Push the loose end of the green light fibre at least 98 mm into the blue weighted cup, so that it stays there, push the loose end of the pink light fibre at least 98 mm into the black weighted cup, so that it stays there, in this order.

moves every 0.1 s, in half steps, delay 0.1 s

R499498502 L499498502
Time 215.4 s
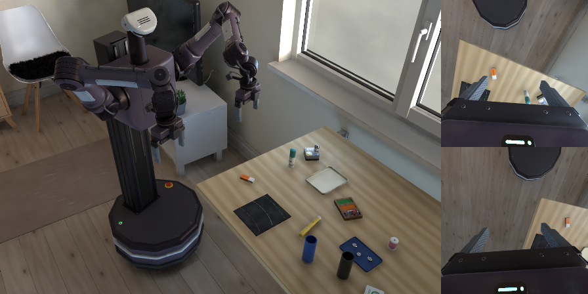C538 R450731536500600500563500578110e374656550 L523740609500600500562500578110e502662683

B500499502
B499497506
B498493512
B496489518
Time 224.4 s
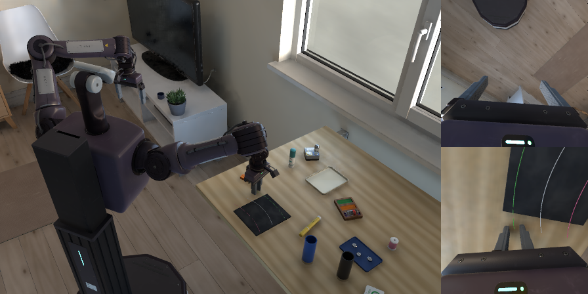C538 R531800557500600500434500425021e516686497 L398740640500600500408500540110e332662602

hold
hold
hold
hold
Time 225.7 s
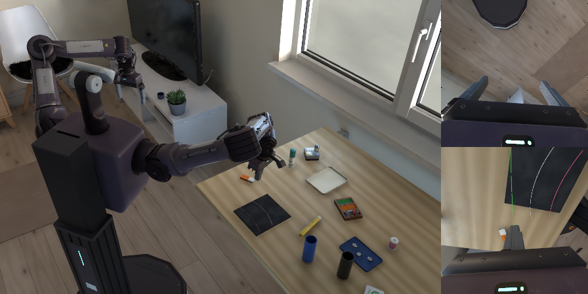C538 R531775554485598513434500425000e508679479 L398740640500600500408500540110e332662602

R508422467518500522500
R510428465518500522500
R510438465517500519500
R510450467514500515500
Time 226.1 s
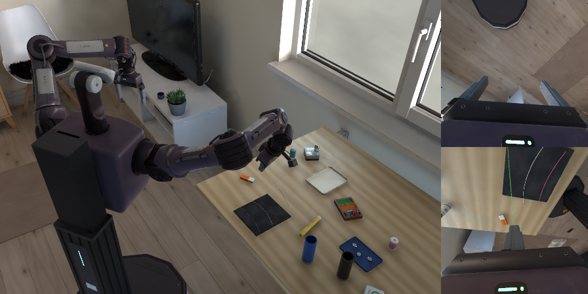C538 R534758547469591527434500425000e502676471 L398740640500600500408500540110e332662602

R505472480507500511500
hold
R496500501500500500500
hold
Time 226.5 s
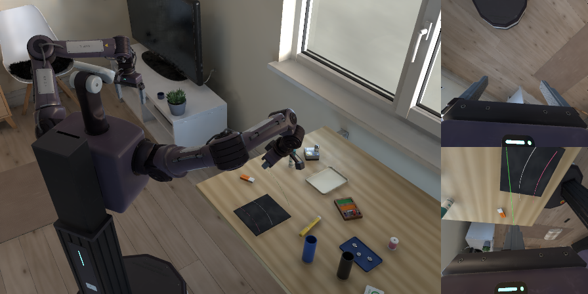C538 R535754543464588531434500425000e501675471 L398740640500600500408500540110e332662602

R497498497
hold
hold
R498498500
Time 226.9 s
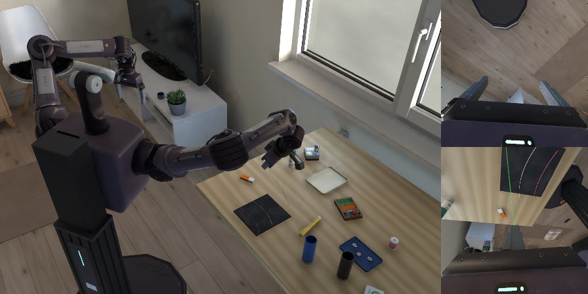C538 R535754543464588532434500425000e501675471 L398740640500600500408500540110e332662602

hold
hold
hold
hold
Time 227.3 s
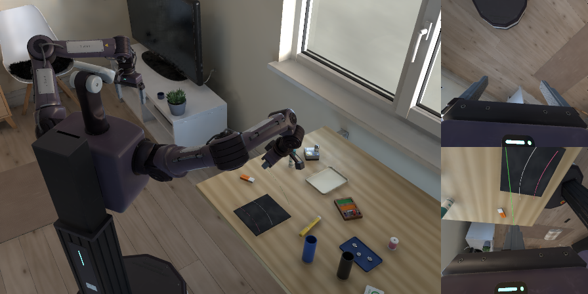C538 R535754543464588532434500425000e501675471 L398740640500600500408500540110e332662602

hold
hold
hold
hold
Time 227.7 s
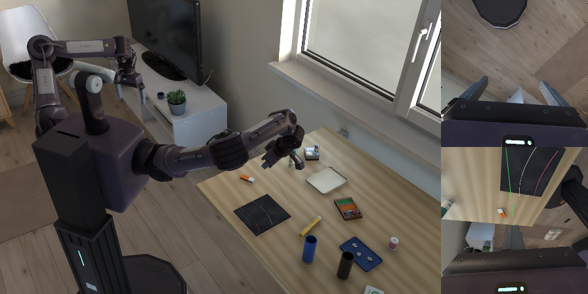C538 R535754543464588532434500425000e501675471 L398740640500600500408500540110e332662602

hold
hold
hold
hold
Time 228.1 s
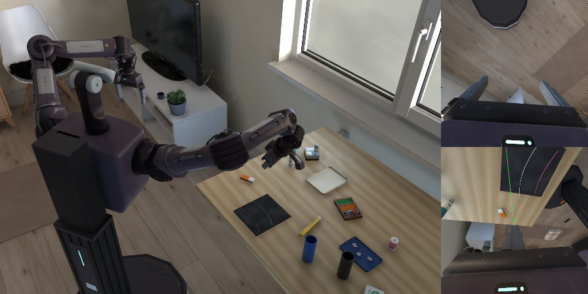C538 R535754543464588532434500425000e501675471 L398740640500600500408500540110e332662602

hold
hold
hold
hold
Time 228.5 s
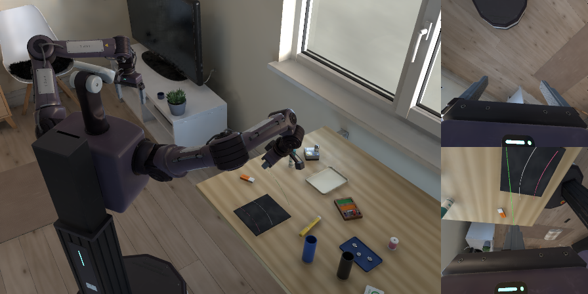C538 R535754543464588532434500425000e501675471 L398740640500600500408500540110e332662602

hold
hold
hold
hold
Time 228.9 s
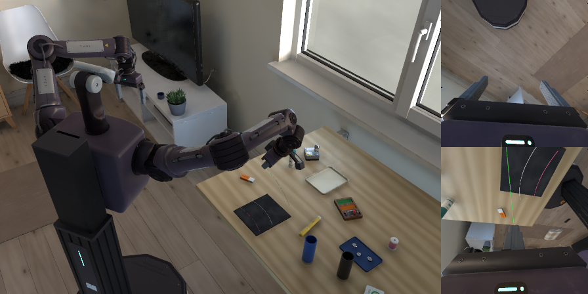C538 R535754543464588532434500425000e501675471 L398740640500600500408500540110e332662602

hold
hold
hold
hold
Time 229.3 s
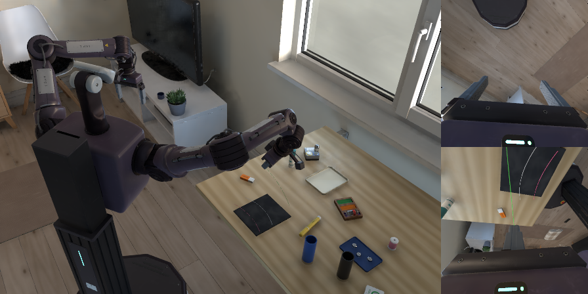C538 R535754543464588532434500425000e501675471 L398740640500600500408500540110e332662602

hold
R511476487505506505500
R526452473511516510500
R535440459513520513500
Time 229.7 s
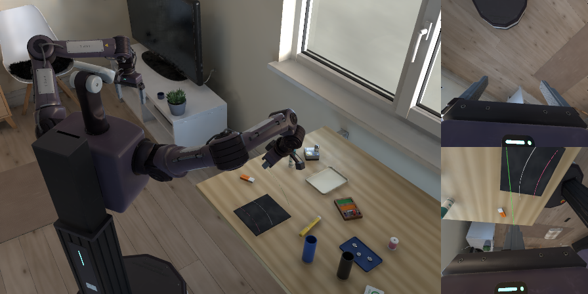C538 R538750542463586535431500427000e499675469 L398740640500600500408500540110e332662602

R539438449516524515500
R542442443516524515500
R542446436517524512500
R541452432517524512500
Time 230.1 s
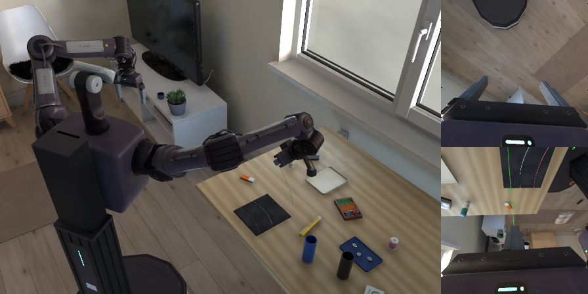C538 R547737530462576552419500441000e496673467 L398740640500600500408500540110e332662602

R540456429519524512500
R539462425519524510500
R536468421519526510500
R534472420521526509500
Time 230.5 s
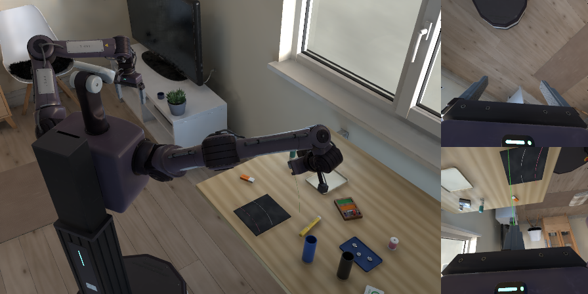C538 R557728514468565569409500457000e495673466 L398740640500600500408500540110e332662602

R532478418522524507500
R530482419520524505500
R526486420520524505500
R521490425522524505500e495542464
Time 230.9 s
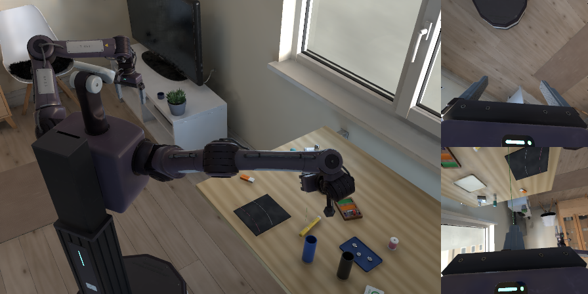C538 R565724496479551584403500476000e496678461 L398740640500600500408500540110e332662602

R518494428521524503500e487548454
R513496435519522502500e486544458
R508498449517518502500e485538464
R505502462513514501500e487532472
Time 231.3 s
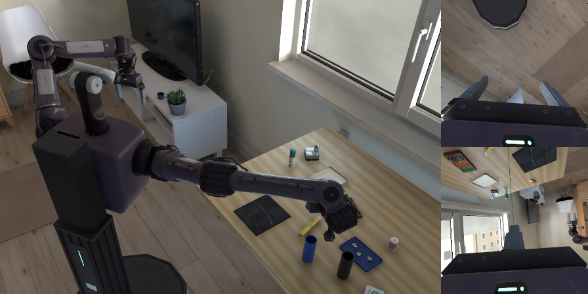C538 R569723481494536593400500493000e492688452 L398739640500600500408500540110e332662602

R503504468508512500500
R500502482
R497498495502502500500
hold
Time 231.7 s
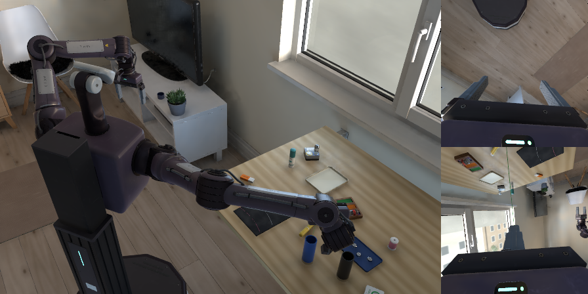C538 R570724475500531595400500500000e491691449 L398740640500600500408500540110e332662602

hold
R498498499
R497502497
R497514495
R499526494
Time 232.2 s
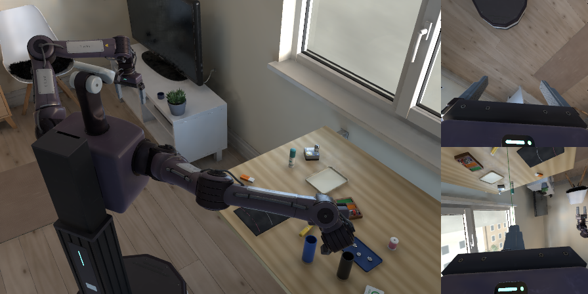C538 R570725475500530595400500500000e491692449 L398740640500600500408500540110e332662602

R499540496
R498548500
R497552503
R497552503
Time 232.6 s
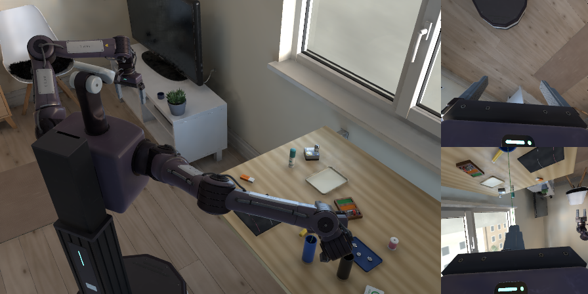C538 R570734475500530595400500500000e492696448 L398740640500600500408500540110e332662602

R497550503
R497550505
R497550503
R497546503
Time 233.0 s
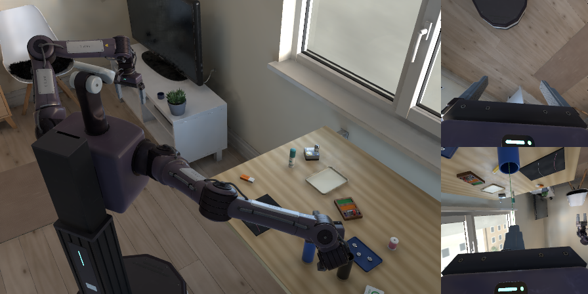C538 R570746476500530595400500500000e493702448 L398740640500600500408500540110e332662602

R498536500
R498522500
R496508499
R496500499
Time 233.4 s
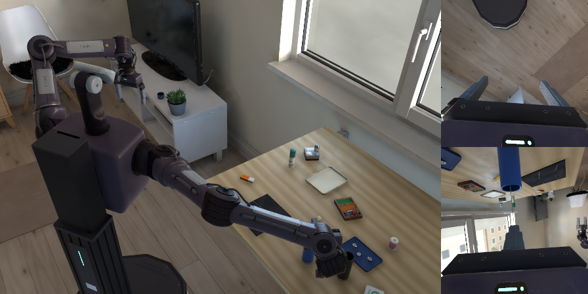C538 R570753476500530595400500500000e494705448 L398740640500600500408500540110e332662602

hold
hold
hold
R498498500500500500520
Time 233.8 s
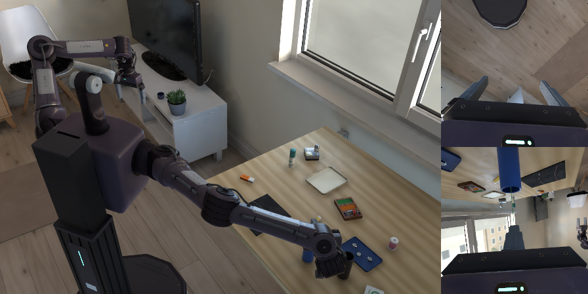C538 R570753476500530595400500500000e494705448 L398740640500600500408500540110e332662602

hold
hold
hold
hold
hold
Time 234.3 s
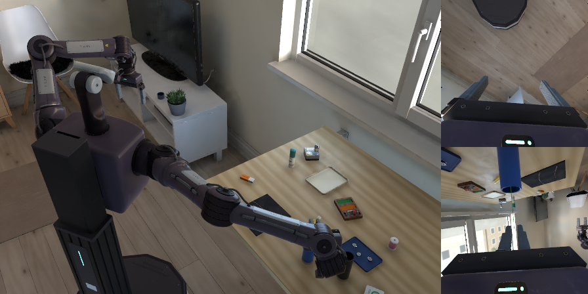C538 R570753476500531595400500500020e494705448 L398740640500600500408500540110e332662602

hold
hold
hold
R491480488496496499500
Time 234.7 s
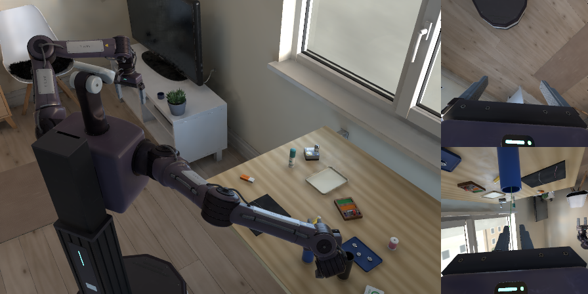C538 R570753476500531595400500500020e494705448 L398740640500600500408500540110e332662602

R483462481489492498500
R473462492481486498500
R463472507475482498500
R454484523470478497500
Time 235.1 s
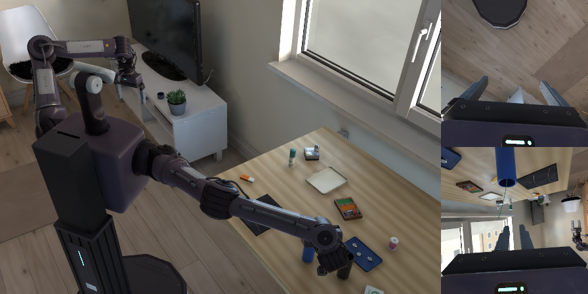C538 R566747474493541591400500492020e493693450 L398740640500600500408500540110e332662602

R447494535470478495500
R441502545472478494500
R435506555474478494500
R433512564473480492500
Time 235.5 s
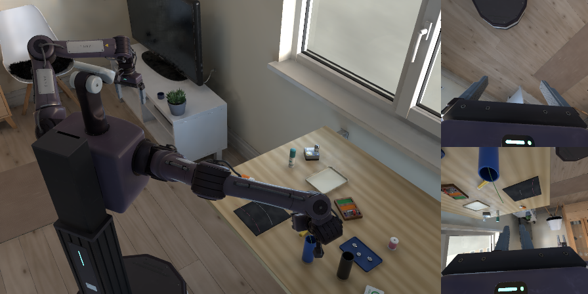C538 R554747483480560577403500475020e485680451 L398740640500600500408500540110e332662602

R432518566473480492500
R430522568475480492500
R433528570475482492500
R437530571477482489500
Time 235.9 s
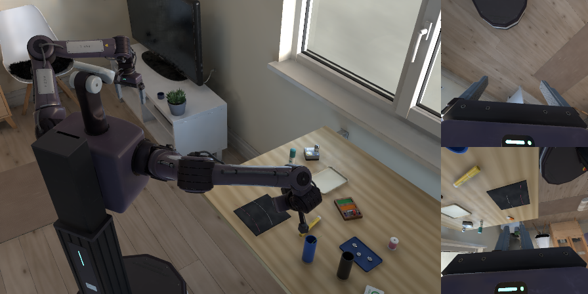C538 R539751499475576560408500461020e477676449 L398740640500600500408500540110e333662602

R437532571479482489500e498526484
R437534571479482489500e513548476
R441536570479482489500e526540490
R442540567480482486500
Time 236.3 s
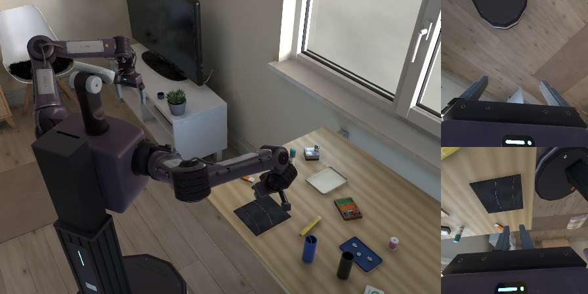C538 R526759515475587542414500448020e478683446 L398740640500600500408500540110e333662602

R442546567480480484500
R446548567480480484500
R450552564480480484500
R456554556479480482500e580512557
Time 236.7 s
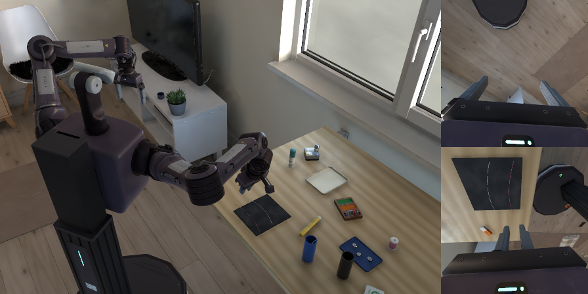C538 R514770530480595524423500436020e490686452 L398740640500600500408500540110e333662602

R462556546479480480500e584518568
R471554534481480480500
R479548524483482481500
R489540513488486482500e550538552
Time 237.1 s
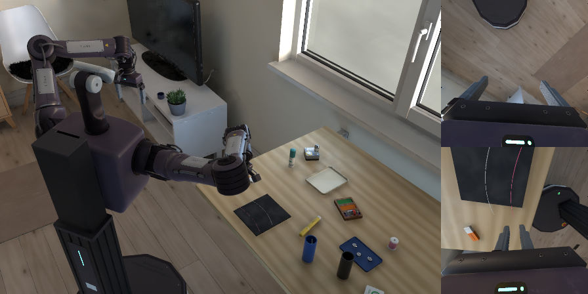C538 R507783539492599506434500425020e507693466 L398740640500600500408500540110e332662602

R495530503490488486500e533524541
R496516499e518514524
R498504499500498498500
hold
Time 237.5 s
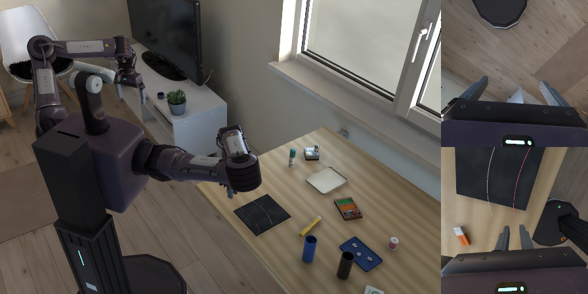C538 R506788541500600500439500421020e511695471 L398740640500600500408500540110e332661602

hold
R498520499
R498540499
R498544499498498500500
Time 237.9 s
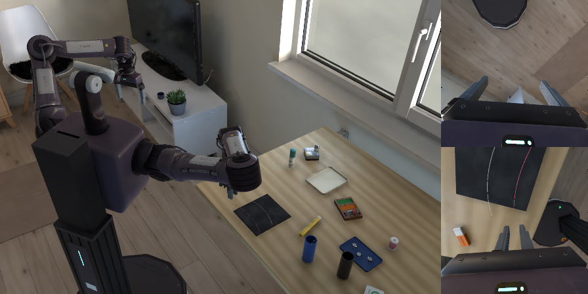C538 R506792540500600500439500421020e512697472 L398740640500600500408500540110e332662602

R498536499
R498526499
R498516499
hold
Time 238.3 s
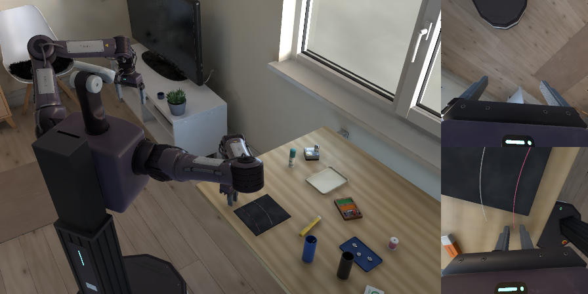C538 R506799541500600499440499420020e514700474 L398740640500600500408500540110e332662602

hold
R500498498
R500498498502500500480
hold
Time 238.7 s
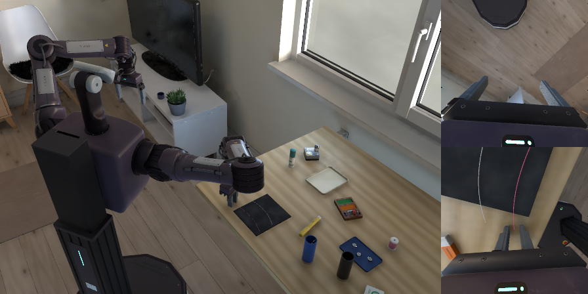C538 R506800540500600500440500420020e514700474 L398740640500600500408500540110e332662602

hold
hold
hold
hold
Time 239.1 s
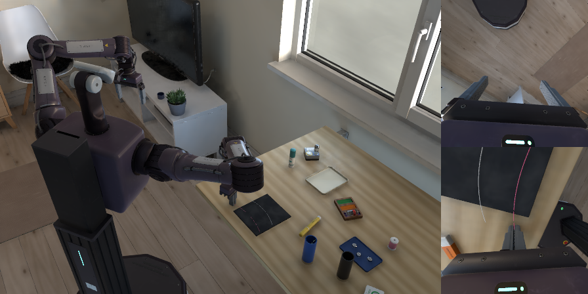C538 R506800540500600500440500420000e514700474 L398740640500600500408500540110e332662602

hold
hold
R498480499
R498456499
R499436496503500505500
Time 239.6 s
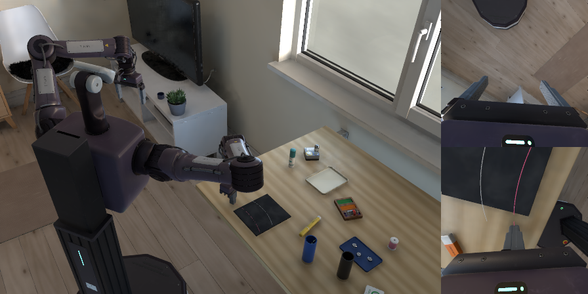C538 R506795540500600500440500420000e513697473 L398740640500600500408500540110e332662602

R501424494509500512500
R504416491515500519500
R507414488518500522500
R513414485518500524500
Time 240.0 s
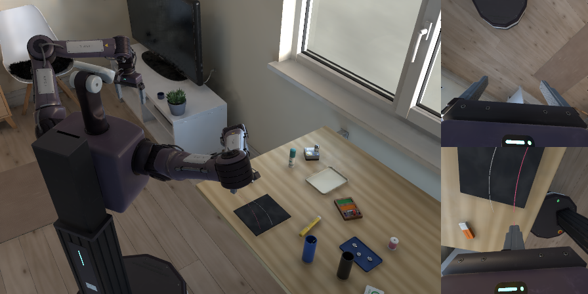C538 R507778539487599510440500420000e501685462 L398740640500600500408500540110e332662602

R518418481519500526500
R523424476518500524500
R524428474516500523500
R524438474515500521500
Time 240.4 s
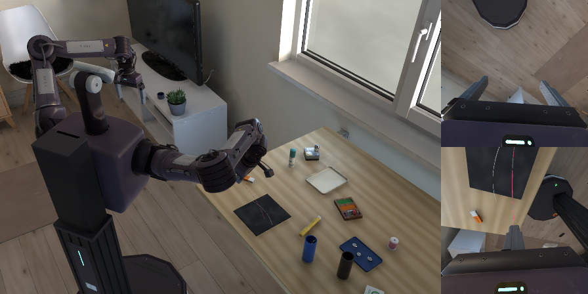C538 R512760534469592523440500420000e490680455 L398740640500600500408500540110e332662602

R521452476512500518500
R513472485507500511500
hold
hold
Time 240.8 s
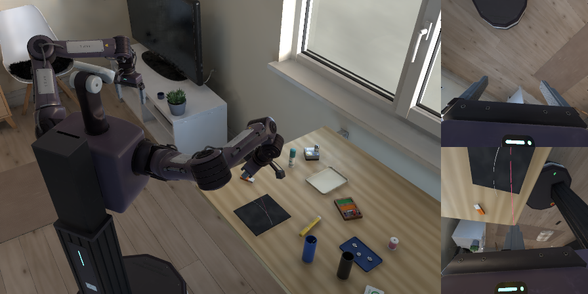C538 R516754531462588529440500420000e489678455 L398740640500600500408500540110e332662602

hold
hold
hold
hold
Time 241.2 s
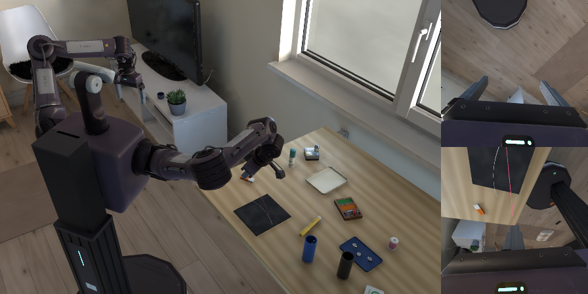C538 R516754531462588529440500420000e489678455 L398740640500600500408500540110e332662602

hold
hold
hold
hold
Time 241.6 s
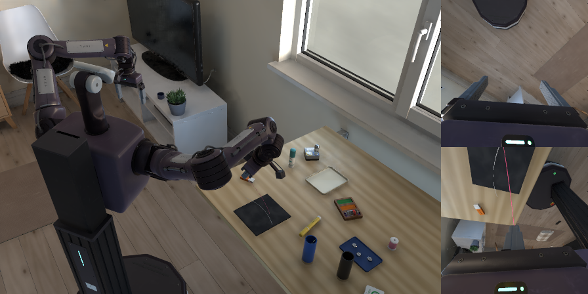C538 R516754531462588529440500420000e489678455 L398740640500600500408500540110e332662602

hold
hold
hold
hold
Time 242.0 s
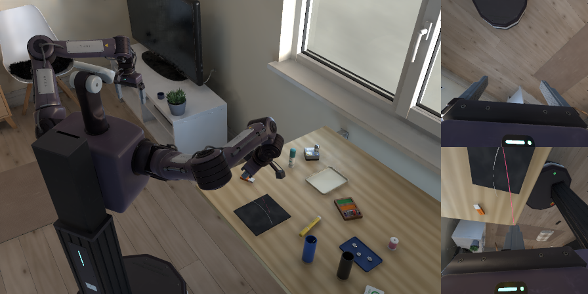C538 R516754531462588529440500420000e489678455 L398740640500600500408500540110e332662602

hold
hold
hold
hold
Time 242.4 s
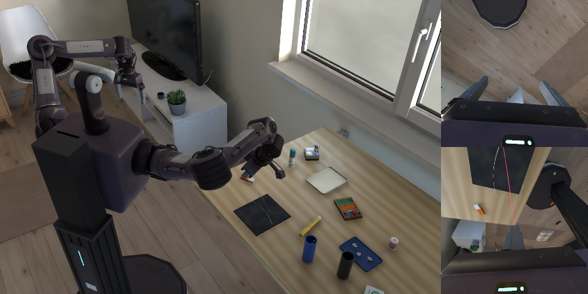C538 R516754531462588529440500420000e489678455 L398740640500600500408500540110e332662602

hold
hold
hold
hold
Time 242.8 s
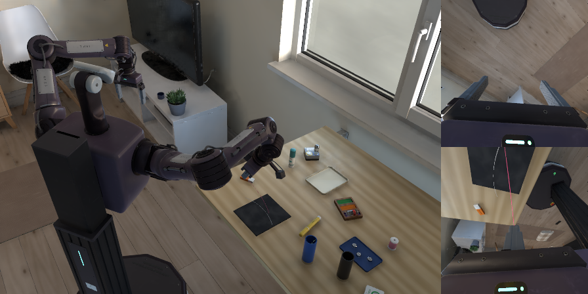C538 R516754531462588529440500420000e489678455 L398740640500600500408500540110e332662602

R523482494503510503500
R551464492506520507500
R572456485508526508500
R582454480508530508500
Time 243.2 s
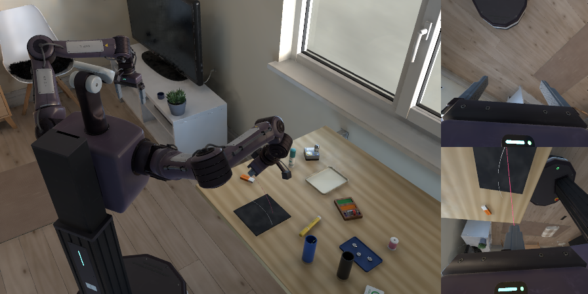C538 R526748529462585537430500429000e490677457 L398740640500600500408500540110e332662602

R587454475510532508500
R586456473510532508500
R587462467510532506500
R588464462512532505500
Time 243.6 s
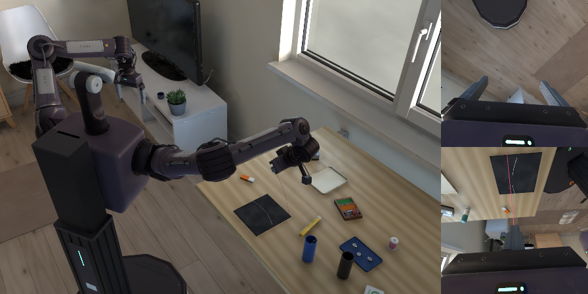C538 R546738523468579552415500448000e493675461 L398740640500600500408500540110e332662602

R587466458514532505500
R586470455512532505500
R585472451511532503500
R582474449513532503500
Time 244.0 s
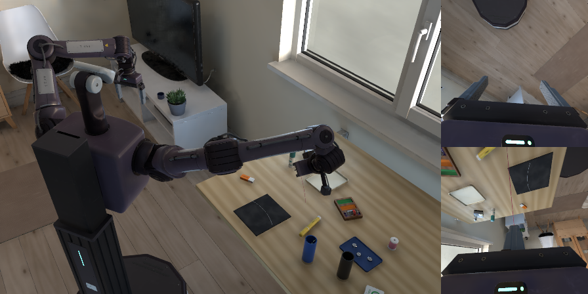C538 R566732513479573566404500470000e498676467 L398740640500600500408500540110e332662602

R579476444515532503500
R576478438513532501500
R571480436512534499500
R565482435514534499500
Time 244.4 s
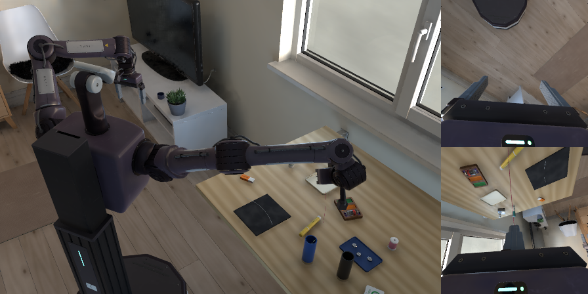C538 R584727500496565576400500495000e505682470 L398740640500600500408500540110e332662602

R558486433514534499500
R551488430514532499500
R543490430514532497500
R534494430514534497500
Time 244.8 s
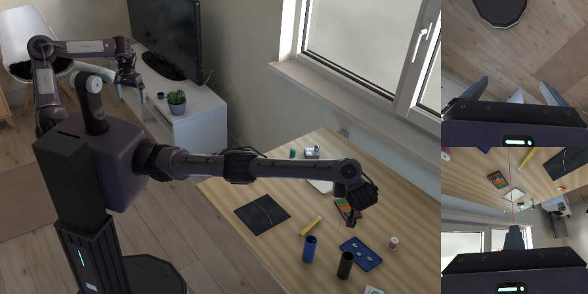C538 R596725485516557581402500520000e509691470 L398740640500600500408500540110e332662602

R524494428514534497500
R514496429513532495500
R505498435511530493500
R498500443509526494500e491516482
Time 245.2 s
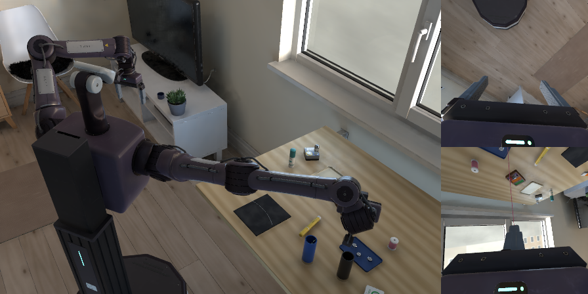C538 R600724469538547579410500543000e509697467 L398740640500600500408500540110e332662602

R490500451505518497500e483508473
R486500460504510499500e481502474
R490500478500504500500e490500486
hold
